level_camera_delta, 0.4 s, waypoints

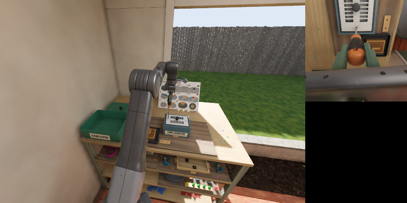R 127 423 737, 0 100 0, -9 0 -100, 31. Camera 1577, 0 52 86, 100 0 0

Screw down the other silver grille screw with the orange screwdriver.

R498500502500391500490
